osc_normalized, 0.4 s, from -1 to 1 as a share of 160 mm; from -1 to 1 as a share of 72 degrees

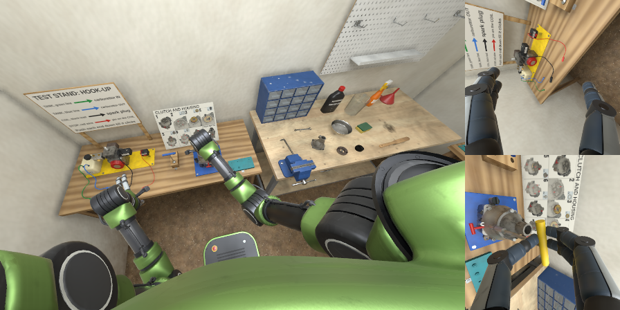R 637 57 1139, 79 14 -59, 58 12 80, 7, tips 0 -13 144, 12 11 146, -12 12 146. L 425 386 1147, 69 33 -65, -58 -28 -76, 126, tips 0 75 145, 12 -74 147, -12 -74 147. Base. Head -12 58. Camera 100 -13 1834, 52 -11 -85, -21 -98 0

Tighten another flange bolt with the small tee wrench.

[0.006, 0.010, -0.001, -0.001, 0.000, -0.052, 1.00, 0.000, 0.000, 0.000, 0.000, 0.000, 0.000, 0.000, 0.000, 0.000, 0.001, 0.002, -0.001, 0.000, 0.000, 0.000, -1.00, 0.000, 0.000, 0.000, 0.000, 0.000, 0.000, 0.000, 0.000, 0.000, 0.000, 0.000, 0.000, 0.000, 0.000]
